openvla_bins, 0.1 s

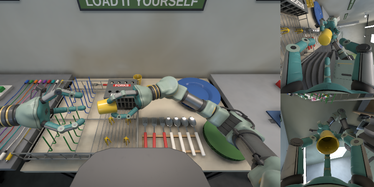R -101 42 430, -93 27 -25, 35 46 -81, 49, tips 0 -31 146, 28 16 146, -29 17 146. L -197 48 386, 93 -8 36, 8 -91 -41, 73, tips 0 45 147, 38 -22 147, -39 -22 147. Base. Head 0 46. Camera 1320, 0 -70 -72

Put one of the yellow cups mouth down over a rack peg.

128 128 127 129 127 128 61 128 128 128 128 128 128 128 128 128 128 128 128 128 128 128 131 128 128 128 128 128 128 128 128 128 128 128 128 128 128
